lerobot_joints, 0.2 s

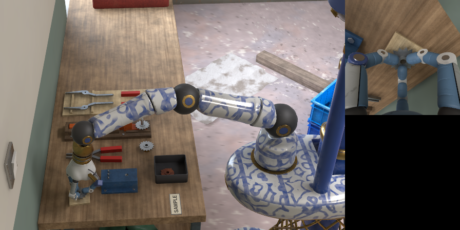R joints 1 65 29 43 -29 68 11, 725 105 23, 15 3 -99, 98 14 15, 16, tips 0 -15 131, 14 8 133, -14 8 133. Torso joints 503. Base. Camera 545 1408 1375, -7 -78 -62, -100 8 1
{"j1.pos": 1.3, "j2.pos": 65.1, "j3.pos": 29.2, "j4.pos": 43.3, "j5.pos": -28.5, "j6.pos": 67.9, "j7.pos": 11.1, "grip.pos": 11, "thumb_x.pos": 0.0, "thumb_y.pos": -15.5, "thumb_z.pos": 130.9, "index_x.pos": 14.3, "index_y.pos": 8.0, "index_z.pos": 132.8, "middle_x.pos": -13.8, "middle_y.pos": 7.8, "middle_z.pos": 132.9, "t1.pos": 503.0, "forward.pos": 0.0, "left.pos": 0.0, "turn_left.pos": 0.0}

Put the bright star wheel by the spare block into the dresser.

{"j1.pos": 1.7, "j2.pos": 63.0, "j3.pos": 29.3, "j4.pos": 44.7, "j5.pos": -28.1, "j6.pos": 68.6, "j7.pos": 11.2, "grip.pos": 0, "thumb_x.pos": 0.0, "thumb_y.pos": -14.1, "thumb_z.pos": 130.8, "index_x.pos": 8.3, "index_y.pos": 5.0, "index_z.pos": 128.8, "middle_x.pos": -6.8, "middle_y.pos": 4.8, "middle_z.pos": 128.9, "t1.pos": 502.9, "forward.pos": -0.2, "left.pos": 0.1, "turn_left.pos": 0.0}
